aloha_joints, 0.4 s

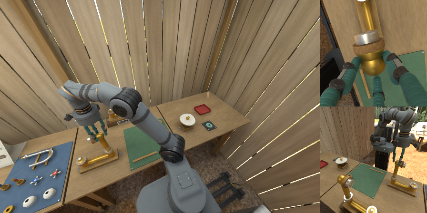R joints 7 -56 32 66 -29 98 82, 486 307 281, 0 2 -100, 88 47 1, 48. Torso joints 826. Base. Camera 15 133 812, 69 -31 -66, -41 -91 0
[0.115, -0.983, 0.562, 1.144, -0.506, 1.702, 1.433, 0.37, 0.826, 0.000, 0.000, 0.000]

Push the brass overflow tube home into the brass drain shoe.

[0.127, -0.998, 0.591, 1.163, -0.490, 1.655, 1.457, 0.24, 0.825, 0.000, 0.000, 0.000]
